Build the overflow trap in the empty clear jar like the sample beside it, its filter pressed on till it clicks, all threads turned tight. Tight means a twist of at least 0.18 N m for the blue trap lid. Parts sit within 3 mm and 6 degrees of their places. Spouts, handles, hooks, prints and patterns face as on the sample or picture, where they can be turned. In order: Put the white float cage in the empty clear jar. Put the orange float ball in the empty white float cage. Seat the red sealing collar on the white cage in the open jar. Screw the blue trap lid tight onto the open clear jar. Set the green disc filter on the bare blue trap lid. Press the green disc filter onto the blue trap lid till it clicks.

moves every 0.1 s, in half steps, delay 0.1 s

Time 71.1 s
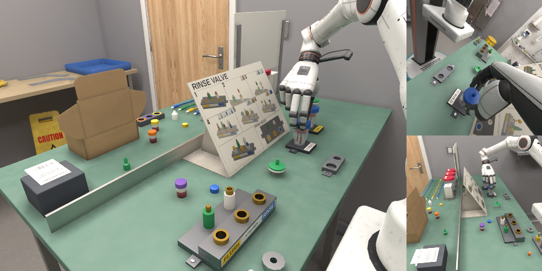C526 R580587464501600500442501419050t522532676i534603678m509603678r485561579l469560572e588496395

R502498496501500503500
hold
hold
R500498496500498500500t503518496i499491498m500492497
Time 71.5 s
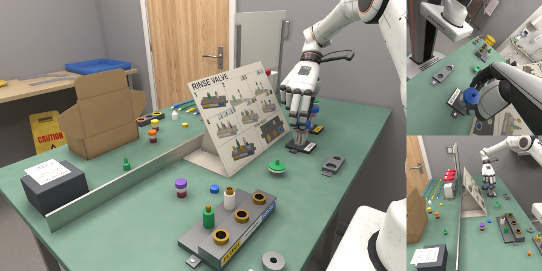C526 R580587464500600500441500419050t522532676i534603678m509603678r485561579l469560572e588496394

R500498496500496500500t501507499i500497499m500497499
R502498496499494502500t500499500i500501500m500501500
R502498496499494502500i500501500m500501500
R499498497500494500500t500498500i500502500m500502500
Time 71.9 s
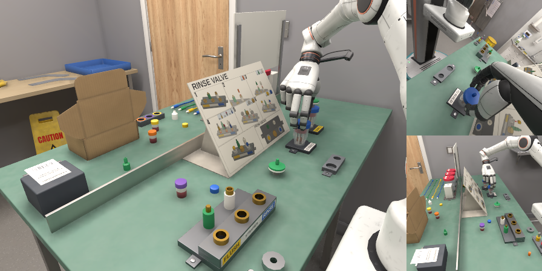C526 R580587464500600500444500417053t521530676i534604678m509604678r485561579l469560572e588496394

R499496497500490500500t500498500i500502500m500502500
R499498497500474500500t500495500i500505500m500505500r500499501l500499501
R499498497500454500500t500493500i500505500m500505500r500498506l501497504
R499500497500430500500t500495500r500498505l502495506
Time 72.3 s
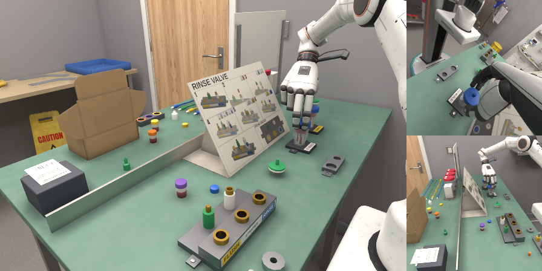C526 R580587464500600500457500410060t521526676i534608678m509608678r486560580l468559573e586497395

R499500497500410500500r500498509l501498505
R497500496498400499500
R497498496499396497500r500499506l501500502
R499498497499396497500l501500502
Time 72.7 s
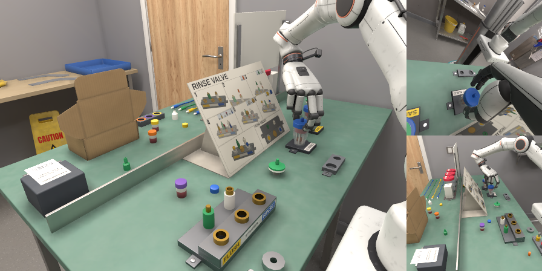C526 R580587464499600500525501403067t521523676i534610678m509611678r486557589l469556579e578497395

R499496497499396497500r500500503l501500502
R499496497501394498500r500500503l500500502
R500498496501394498500l500500502
R500498496501394498500l500500503
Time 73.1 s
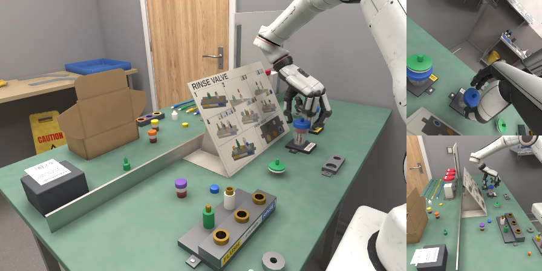C526 R580587464499600500587501451067t521523676i534610678m509611678r486557593l469556581e570486384

R497496496500396500500
R499496497500398500500l501500502
R500498496502400501500
R500498496502404501500
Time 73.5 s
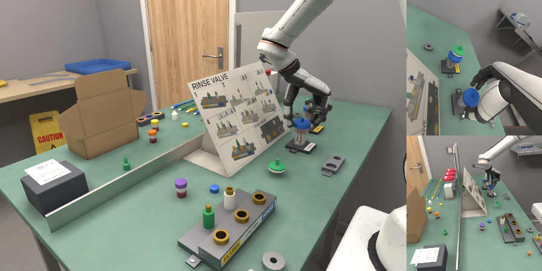C526 R580587464500600498596500528067t521523676i534610678m509611678r486557594l470556584e572473366

R500498496504406502500
R499498497504414502500
R498498495504426502500
R497498496501434503500
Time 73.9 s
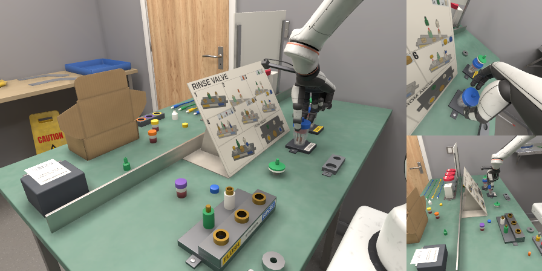C526 R580587464501600499557500582067t521523676i534610678m509611678r486557594l470556584e578465351

R499498497501446503500
R501498498501456503500
R501496498501466503500
R503496499503472504500
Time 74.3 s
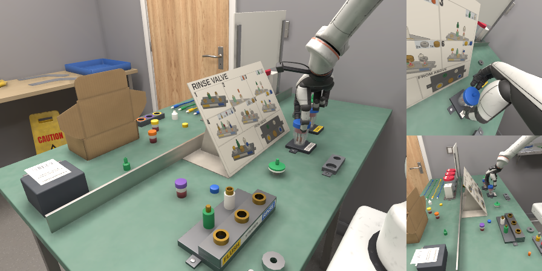C526 R580587463501600499520501598067t521523676i534610678m509611678r486557594l470556584e582464346

R503498499501476503500
R501500498502480501500
R500500500502482501500
R501498498499480502500
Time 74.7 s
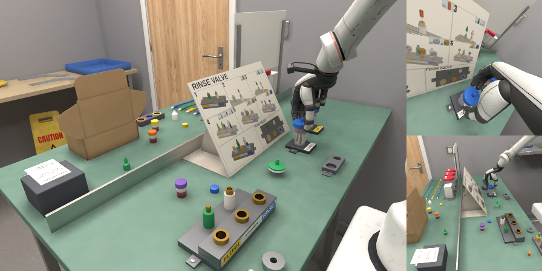C526 R580587463501600500503500600067t521523676i534610678m509611678r486557594l470556584e583464346

R501498498499478502500
R498500499502478501500
R498500499502476501500
R500498500500472500500
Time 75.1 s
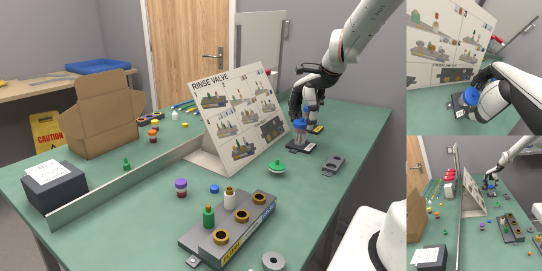C526 R580588463501600500486500599067t521523676i534610678m509611678r486557594l470556584e585464347

R500496500499474502500
R500496500501480503500
R501498498502488501500
hold
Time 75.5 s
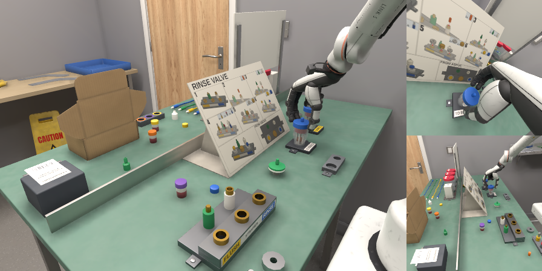C526 R580587464500600500469500595067t521523676i534610678m509611678r486557594l470556584e586465349

hold
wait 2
R498500499500502500500t500505500i500496500m500495500
R498500499500504500500t500510500i500490500m500489500
R499498497500506500500t500503500i500499500m500498500r500500499
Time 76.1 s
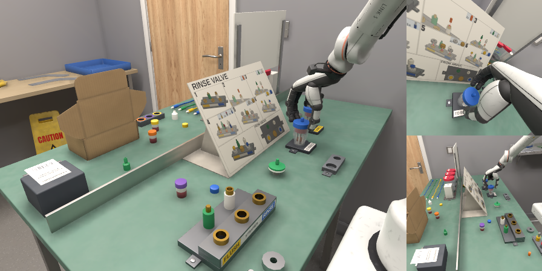C526 R580587464500600500469500595065t521523676i534610678m509610678r486557594l470556584e586465349

R501498498500506500500t501510499i499496500m500496499r500501497l500500498
R501498498500506500500t501518497i499493499m500494498r500500496l501500496
R498500499500506500500t502523495i499489498m500490497r500500496
R498498499500512500500r500500496l501501496
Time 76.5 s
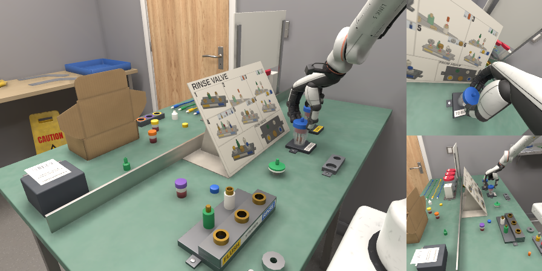C526 R580587463500600500473500596052t521531676i533604678m509603677r486557591l470556582e586465348

R500498500500518500500t502523495i499489498m500490497r500500496l501501496
R500498500501522498500i499488498r500501496
R500498500501524498500r500501496l500501497
R498498499500522500500r500501496l500501497
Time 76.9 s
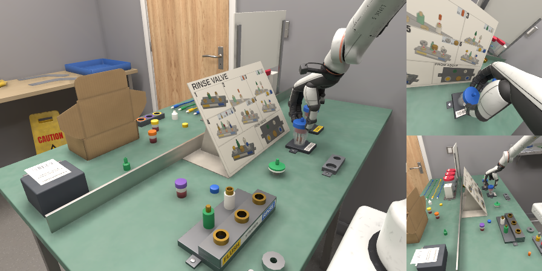C526 R580587463500600500486500599050t521531676i534603678m509602677r486557586l470557578e585464347

R500498500498520499500
R500498500499520497500t503523495r499501496l500501497
R500498500501520498500
R500498500500522500500
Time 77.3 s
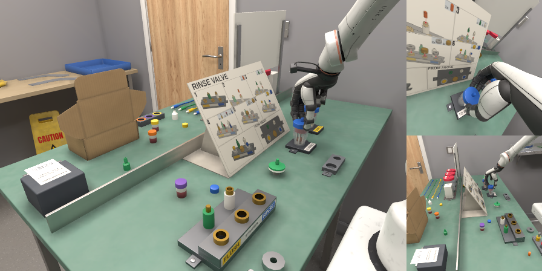C526 R580587463500600499502501600050t521531676i534603678m509602677r486558582l470558574e584464346

R500498500500524500500t503523495i498489498r500502499l500501499
R500500500501526498500
R500500500501532498500
R500498500499542497500t504524495r499502499
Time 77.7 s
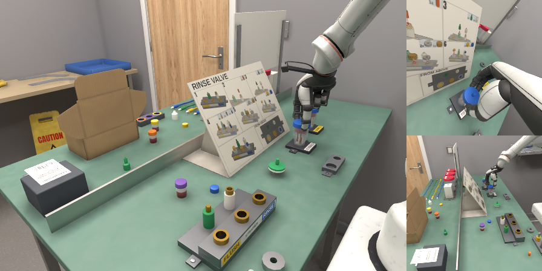C526 R580587463500600500520500598050t521531676i534603678m509602677r486560580l469560573e582464346

R500498500499550497500
R500500500499564497500
R502498501501580498500
R501498503499592497500
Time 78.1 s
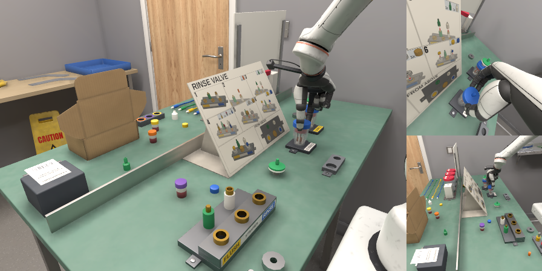C526 R580587463499600500556501583050t522531676i533603678m509602677r485561579l469560572e579465349

R501498503499598497500
R501498503499598497500
R501498503498602499500
R502498501498602499500
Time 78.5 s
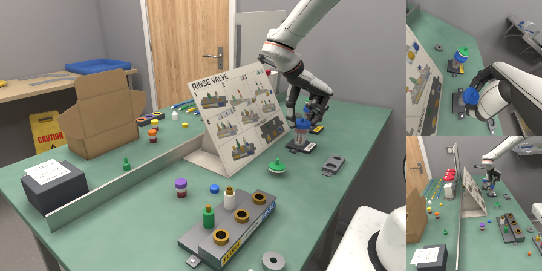C526 R580587463500600501597500525050t521530677i533602678m509601677r485561579l469560572e572471364

R502498501496602498500
R502498501496604500500
R502498501497604501500
R503498499499604502500
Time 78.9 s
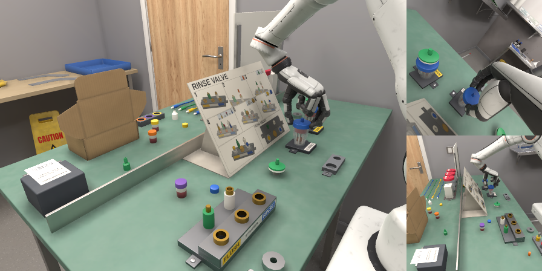C526 R579587464500600501586500448050t520531676i533602678m509602677r485561579l469560572e570485383

R503498499499604502500
R501498498499596502500
R501498498499586502500
R501498498498570504500
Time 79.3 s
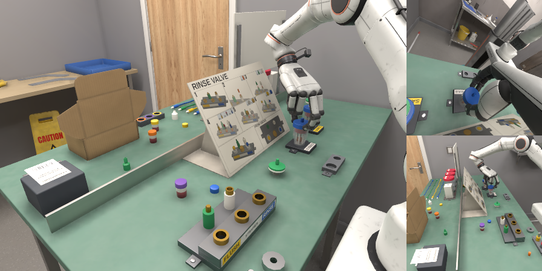C526 R580588464501600501525500403050t520531676i533602678m509602677r485561579l469560572e576497395

R499498497500558504500
R499496497501546503500t510523495m499489497
R499496497501532503500
R499498497501520503500t514523495
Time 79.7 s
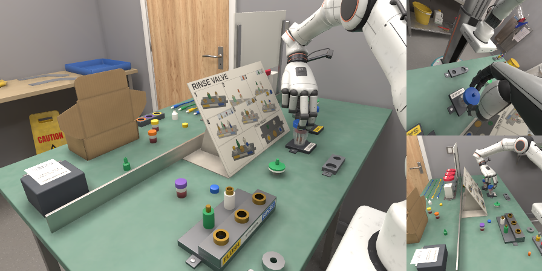C526 R580588464501600500482500402050t514532676i534602678m509603677r485561579l469560572e582499397

hold
Rt516523495
R502496496501504503500
hold
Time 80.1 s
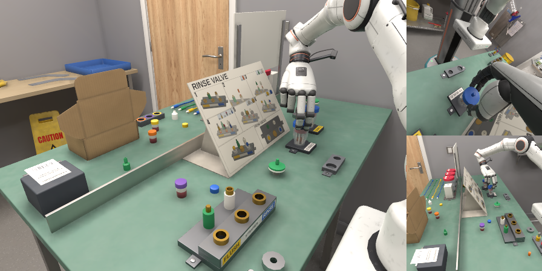C526 R579588464501600500475500403049t515532676i534602678m509602677r485561579l469560572e583499397

Rt517524495i497489498
hold
hold
R502498496499502502500t509514498i499493499m500495499
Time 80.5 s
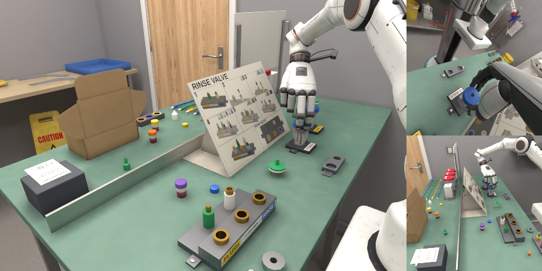C526 R579588464500600500475500403049t517532676i534603678m509602677r485561579l469560572e583499397

R502498496499500502500t500501500i500499500m500499500
R502498496500498500500t499499500i500501500m500501500
R502498496500498500500t499499500i500501500m500502500
R501498498502498501500t500499500i500502500m500502500
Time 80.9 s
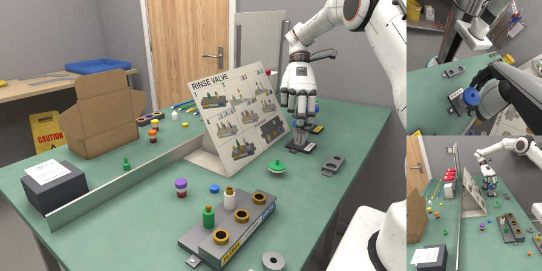C526 R580588464501600500477500403053t515529676i534604678m508603678r485561579l469560572e583499397

R501496498501496503500t501498500i500503500m500502500
R499480497t503495500i500505500m500505500r500499502l500499502
R496462494t504495500i500503500r500499505l501497507
R488448483500498500500t504497500m500502500r500498505l501498505
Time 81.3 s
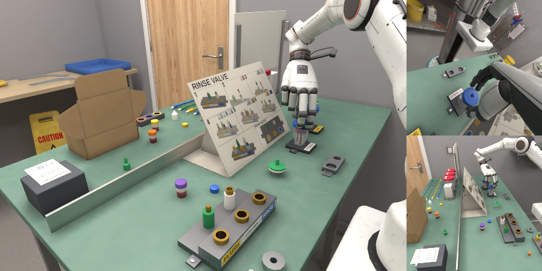C526 R580585464499600500479500402060t517526676i534608678m509607678r485560581l468559573e583499397

R476446468500492500500r500497509l501498507
R456464445501482498500r500499505l500500504
R443488425498472499500t501500500r500501505l500500502
R437498420498466499500r500500503l501500502
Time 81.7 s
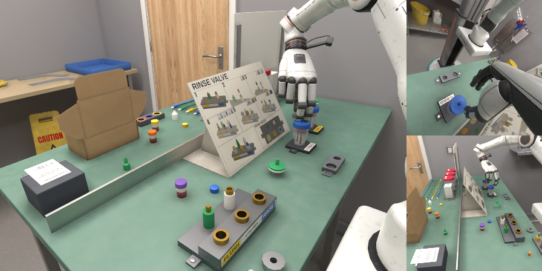C526 R573576455500600501488501401063t520524676i534609678m509608678r486558589l469557581e580490390

R441502422498466499500r500500503
R442510424498466499500l501500502
R442522427497466501500r500499502l501499502
R447536431497468501500
